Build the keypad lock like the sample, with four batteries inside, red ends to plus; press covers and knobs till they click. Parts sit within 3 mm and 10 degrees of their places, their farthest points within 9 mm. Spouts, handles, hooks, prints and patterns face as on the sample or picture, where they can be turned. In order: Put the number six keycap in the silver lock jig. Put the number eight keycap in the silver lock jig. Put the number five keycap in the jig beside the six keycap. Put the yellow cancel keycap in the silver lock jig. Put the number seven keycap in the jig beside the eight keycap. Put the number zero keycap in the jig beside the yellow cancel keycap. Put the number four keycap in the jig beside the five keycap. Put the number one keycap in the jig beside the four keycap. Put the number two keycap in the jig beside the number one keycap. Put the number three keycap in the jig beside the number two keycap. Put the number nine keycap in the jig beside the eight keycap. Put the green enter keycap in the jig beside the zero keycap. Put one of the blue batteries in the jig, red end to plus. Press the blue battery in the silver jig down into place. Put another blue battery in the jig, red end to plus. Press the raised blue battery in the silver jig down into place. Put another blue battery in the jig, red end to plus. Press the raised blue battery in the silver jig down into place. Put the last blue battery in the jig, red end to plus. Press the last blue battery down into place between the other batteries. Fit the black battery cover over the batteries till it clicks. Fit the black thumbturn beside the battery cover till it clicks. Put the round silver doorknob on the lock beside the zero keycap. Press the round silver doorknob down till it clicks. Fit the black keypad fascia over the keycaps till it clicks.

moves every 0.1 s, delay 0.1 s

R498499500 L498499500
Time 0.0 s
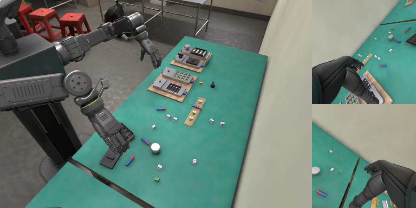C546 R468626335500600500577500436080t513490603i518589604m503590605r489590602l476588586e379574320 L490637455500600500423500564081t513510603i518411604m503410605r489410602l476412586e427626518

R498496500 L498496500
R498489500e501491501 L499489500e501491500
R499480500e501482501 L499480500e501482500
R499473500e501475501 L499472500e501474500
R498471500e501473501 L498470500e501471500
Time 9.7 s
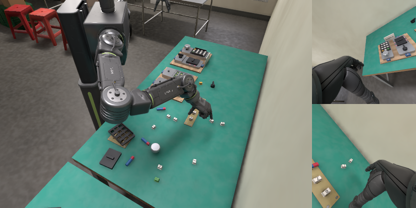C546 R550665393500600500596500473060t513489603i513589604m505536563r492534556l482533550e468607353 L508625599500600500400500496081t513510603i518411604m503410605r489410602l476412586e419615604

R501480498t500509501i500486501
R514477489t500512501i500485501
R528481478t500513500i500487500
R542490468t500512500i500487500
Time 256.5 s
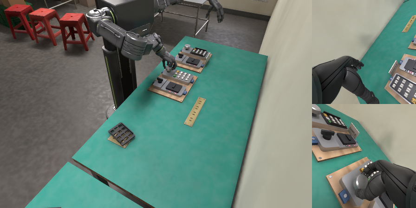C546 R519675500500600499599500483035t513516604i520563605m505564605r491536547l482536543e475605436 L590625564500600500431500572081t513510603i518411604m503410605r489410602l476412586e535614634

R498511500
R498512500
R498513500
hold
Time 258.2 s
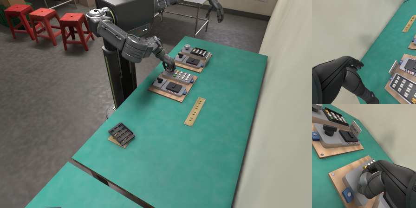C546 R519680501500600499599500484017t514526603i520555604m505556604r491536547l482536543e475608437 L590625564500600500431500572081t513510603i518411604m503410605r489410602l476412586e535614634

Rt499507498i499497499m500497499
Rt500503499i500499500m500499500
R499499499t500500499i501500500m500501500
Ri500501500m500501500e502495501
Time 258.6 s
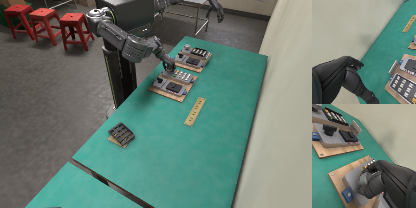C546 R519680501500600498599500484020t514524603i520556604m506557604r491536547l482536543e475608437 L590625564500600500431500572081t513510603i518411604m503410605r489410602l476412586e535614634

R499499499t500499500i500501500m500502500
Rt499499500i499502500m500503500
Rt499494500i500506500m500506500r500499501l500499501
R499498500t498485501i500514500m500511500r500500503l500500502
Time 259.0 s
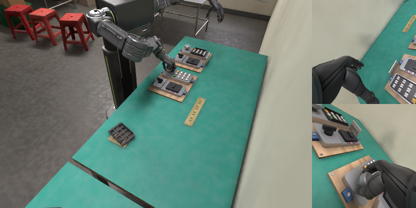C546 R519680500500600499599500484026t514521603i520559604m506561604r491536547l482535543e475607437 L590625564500600500431500572081t513510603i518411604m503410605r489410602l476412586e535614634

R499496500t498483502i500514501m500512501r500499503l500499503
R499490500t499488501i500509501r500497504l501498505
R499483500t500496500r500498503
R499476500r500499503l500500502
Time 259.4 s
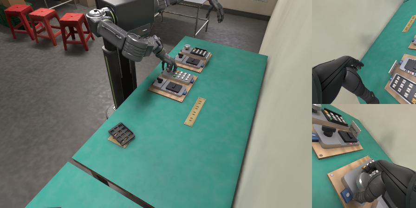C546 R519677500500600499599500483054t513505604i520573606m506572605r492533552l482533548e475605437 L590625564500600500431500572081t513510603i518411604m503410605r489410602l476412586e535614634

R498473500l500500501
R498478500r500500502l500500501
hold
R499494500l500500501
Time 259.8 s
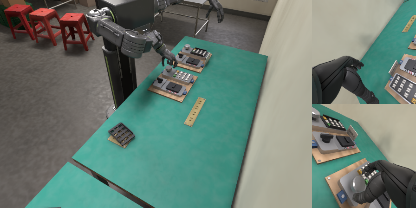C546 R519670500500600499599500484054t513506604i520573606m506572605r492533554l482533549e474601436 L590625564500600500431500572081t513510603i518411604m503410605r489410602l476412586e535614634

Rr500501501
hold
hold
R491500501t500504500i500498500m500497500e501498502
R484501503t500505500i500496500m500496500e502494502
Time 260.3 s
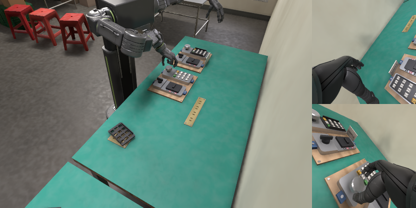C546 R519670500500600499599500484054t513506604i520573606m506572605r492534555l482533550e474601436 L590625564500600500431500572081t513510603i518411604m503410605r489410602l476412586e535614634

R479502503501500499500e502490503
R479503503t500504500i500499500e502490502
R485502502501500500500t500509500i499497500m500496500r500500499l501500499
Rt499500500i500498500m500499500r500499500l501500500
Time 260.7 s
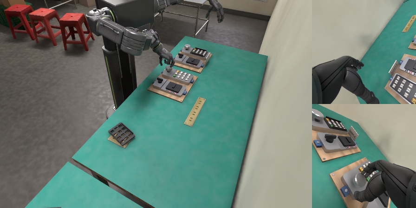C546 R513671501501600499599499483045t513512604i520570606m506569605r492534555l482533550e475598436 L590625564500600500431500572081t513510603i518411604m503410605r489410602l476412586e535614634

Rt500497500i500499500r500500501
Rr500500501
hold
hold
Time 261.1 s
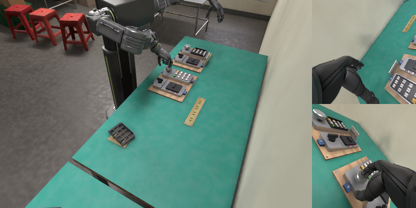C546 R512671501500600500599500483044t513511604i520568606m506568605r492534556l482533550e475597437 L590625564500600500431500572081t513510603i518411604m503410605r489410602l476412586e535614634

R498500500
R498503500
R498505501
R498507501
R498509500m500501500
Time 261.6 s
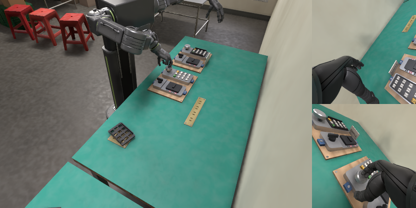C546 R512671501500600500599500483044t513510604i520568605m506568605r492534556l482533550e475598437 L590625564500600500431500572081t513510603i518411604m503410605r489410602l476412586e535614634

R498511500
R498513500
R499515499
R499516499
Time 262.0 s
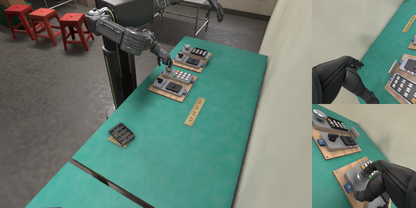C546 R512672502503600499599497483044t513510604i519568605m505567604r492534556l482533550e475599437 L590625564500600500431500572081t513510603i518411604m503410605r489410602l476412586e535614634

R498518499m500502502
R499500500500500501500
R499500499500500503500
Ri501501501
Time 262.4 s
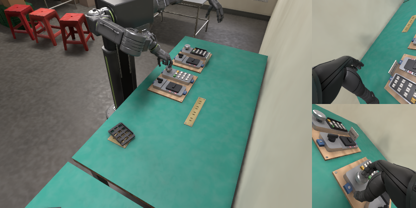C546 R512672502504600499598495483044t513510604i519568605m505567604r492534556l482533550e474600436 L590625564500600500431500572081t513510603i518411604m503410605r489410602l476412586e535614634

Rm500503502
hold
Rm500504502
R498501500501500502500t500499500i501503500m500505501
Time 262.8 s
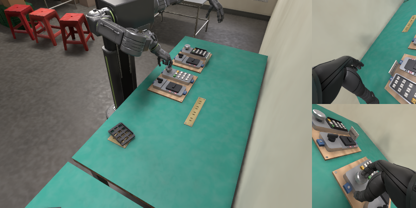C546 R512672502502600499599498483044t513510604i520568606m505567605r492534556l482533550e474599436 L590625564500600500431500572081t513510603i518411604m503410605r489410602l476412586e535614634

R498499500m500506501
R498496500501500502500i500501500
R499490500m500506501
R499484500e499484501
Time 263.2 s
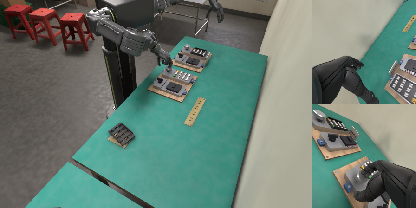C546 R512671502501600500599499483047t513510604i521570606m505570606r492534556l482533550e474599436 L590625564500600500431500572081t513510603i518411604m503410605r489410602l476412586e535614634

R499478500i499499500m500498499e500472504
R499478500m500496499e501466507
R499484500e501472506
R499491500e501483505
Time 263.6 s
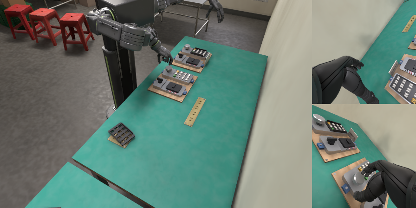C546 R512666501500600500599500483048t513510604i520569606m505571606r492534556l482533550e474592437 L590625564500600500431500572081t513510603i518411604m503410605r489410602l476412586e535614634

Re500494501
hold
hold
hold
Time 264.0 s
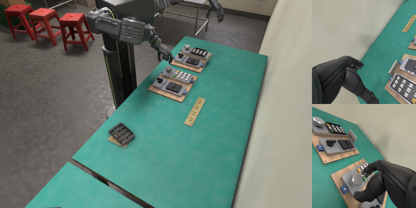C546 R512663501500600500599500483047t513509604i520569606m505569605r492534556l482533550e474588437 L590625564500600500431500572081t513510603i518411604m503410605r489410602l476412586e535614634

Rt500497501i500504500m500501500
Rt500486500i500516497m500510499r500499505l500499503
Rt499474496i499527493m499520497r498512529l500501518
Rt498468488i498532487m499533489r497546540l496523536
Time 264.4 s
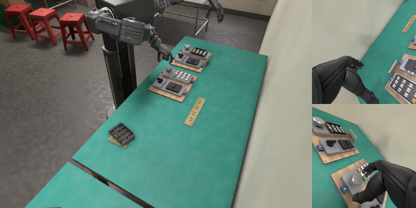C546 R512663501500600500599500483064t513500605i520580604m505576605r492533560l482532552e474588437 L590625564500600500431500572081t513510603i518411604m503410605r489410602l476412586e535614634

Rt500474486m498531487r496569526l491557528
Rt500485489i499514491r499562502l492566503
Rt501494494m499508494r501534491l495545486
Rt501498497r502513493l501517487
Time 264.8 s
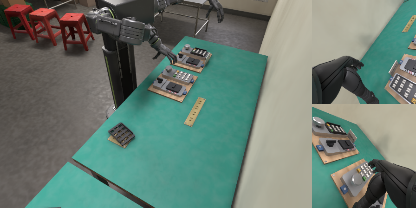C546 R512663501500600500599500483080t512469590i518609591m503610592r489606591l473598578e474588437 L590625564500600500431500572081t513510603i518411604m503410605r489410602l476412586e535614634

R499499500t501500499i500498501m500498501r501501500l502502498
R499491500500499500500t500506505i500491506m500493506r500492506l503490508
R499480499500498500500t500511509i500487509m500489509r500488509l501491508
R496476490500492500500t500511508i500489508m500489508r500488508l501494505
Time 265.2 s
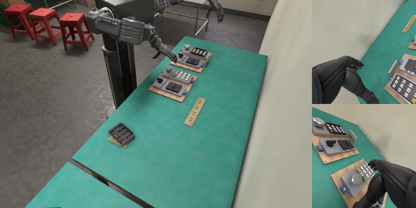C546 R512662501500600500599500484080t513472592i518604594m503606595r489604593l476595580e474588437 L590625564500600500431500572081t513510603i518411604m503410605r489410602l476412586e535614634

R493479477500485500500t500508505i500490507m500488508l500497503
R491486468500479500500t500505503i500496503m500495503r500495503
R490491464500475500500t500505503i500495503m500495503r500497502e441482472
R490496462500474500500i500498501m500499500e442482477
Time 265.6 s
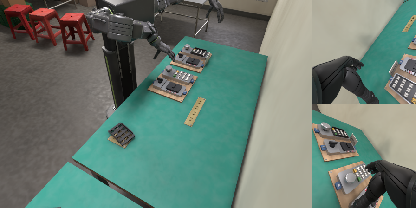C546 R510656495500600500600500500080t513483600i518594602m503594603r490594600l476590584e463582431 L590625564500600500431500572081t513510603i518411604m503410605r489410602l476412586e535614634

R490498461500473500500t500503500i500493502m500495501
R489499456500473500500t500498499i500499500m500499500
R487500451501473501500t500505501i500499500e450473496
R487500448501476500500t500513504i500496502m500498501e458470503
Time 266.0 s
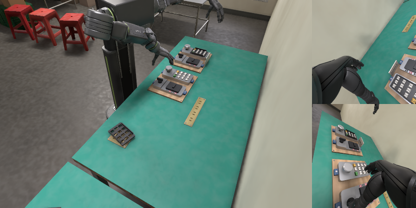C546 R507656480498600500595502532080t513486601i518590603m503591604r490592601l476589585e441574425 L590625564500600500431500572081t513510603i518411604m503410605r489410602l476412586e534614634

R488499449501480499500t500520504i500491503m500496501e468472507
R491498451500484498500t500514503i500493502e468492499
R491498449499486498500t500490498i500506498m500503500e455527485
R488499442500485499500e441558476
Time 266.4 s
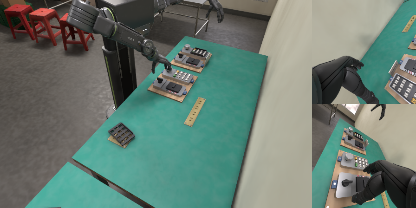C546 R504656464499600500586501550073t513500605i518584605m503589605r490592601l476589585e429570424 L590625564500600500431500572081t513510603i518411604m503410605r489410602l476412586e535614634

R482501434500485500500t500487497m500503499e441566480
R477502429501486500500e449555489
R474503428500488500500e461537497
R472505430500490500500e470527500
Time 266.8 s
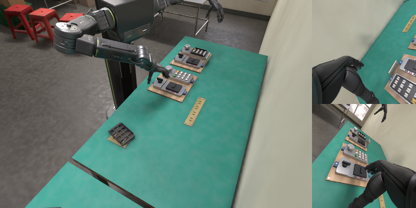C546 R498657442499600501578501562080t513488602i518591603m503592604r490592601l476589585e412589419 L590625564500600500431500572081t513510603i518411604m503410605r489410602l476412586e534614634

R468508433500492500500e474520502
R464511435500493500500e477516503
R460513437499494500500e479513504
R457515439e484513503
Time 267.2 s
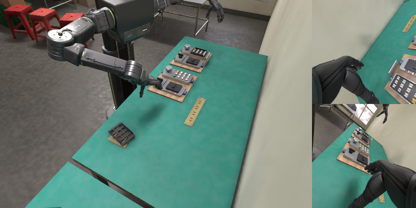C546 R488660421499600501573500568080t513487602i518591603m503592604r490592601l476589585e404595420 L590625564500600500431500572081t513510603i518411604m503410605r489410602l476412586e534614634

R455515441499497500500e486511503
R454516441499497501500
R454517442
R455517442499498501500
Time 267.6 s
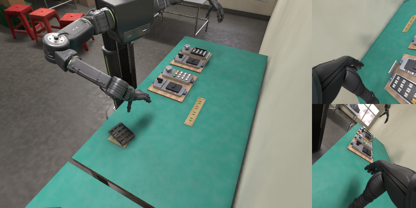C546 R474665403499600501571500570080t513487602i518591603m503592604r490592601l476589585e400599421 L590625564500600500431500572081t513510603i518411604m503410605r489410602l476412586e535614634

R457519444
R459522447
R467526458e518512495
R479529474498499501500
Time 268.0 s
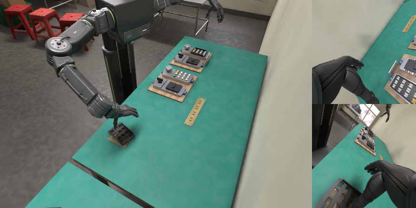C546 R462670387500600502570499571080t513487602i518591603m503592604r490592601l476589585e401602420 L590625564500600500431500572081t513510603i518411604m503410605r489410602l476412586e535614634

R490525488
R497517496
hold
hold
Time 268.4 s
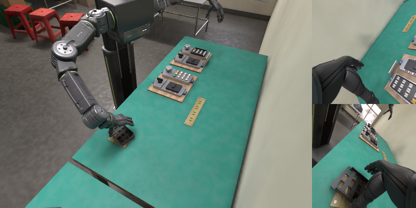C546 R458678383499600500570500572080t513487602i518591603m503592604r490592601l476589585e406605419 L590625564500600500431500572081t513510603i518411604m503410605r489410602l476412586e534614634

R500500501
hold
hold
R499506501500500499500
R499512501
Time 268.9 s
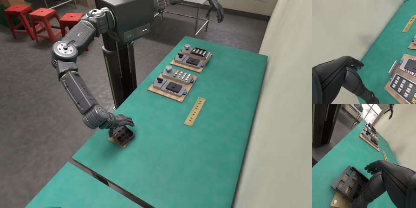C546 R458678383499600500570501572080t513487602i518591603m503592604r490592601l476589585e406606419 L590625564500600500431500572081t513510603i518411604m503410605r489410602l476412586e534614634

R499515501
R500514500
R500509500
hold
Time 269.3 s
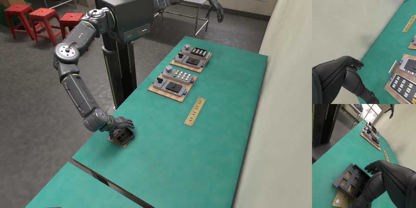C546 R458682383500600500570500572080t513487602i518591603m503592604r490592601l476589585e407608419 L590625564500600500431500572081t513510603i518411604m503410605r489410602l476412586e534614634

R499502501
hold
hold
hold
hold
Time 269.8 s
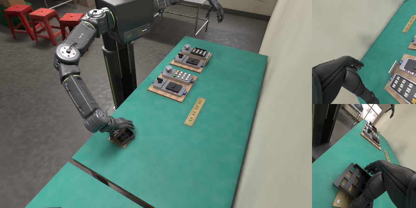C546 R458684383500600500570500572080t513487602i518591603m503592604r490592601l476589585e407609419 L590625564500600500431500572081t513510603i518411604m503410605r489410602l476412586e534614634

hold
hold
R500499501
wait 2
R500499501500499499500t500506502i500495502m500495501r500494501l500495503
R499499501500498499500t500511502i500489502m500490501r500489501l500491505
Rt500511502i500489502m500490501r500490501
R499500501500498500500t500506501i500495500
Rt500506501i500499500m500499500r500496500l500497501
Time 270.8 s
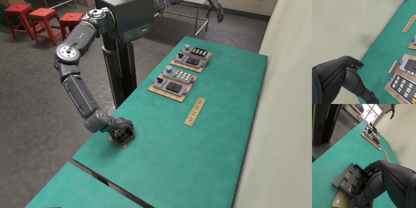C546 R458683383500600500569500573074t513495604i518582605m503582605r490582602l476581589e408609419 L590625564500600500431500572081t513510603i518411604m503410605r489410602l476412586e534614634

R500498501t500515502i500495502m500498501
R499488501t500524501i500490502m500496500
R501478503
R510470514500499500500t500523500i499487501m500494500r500495501
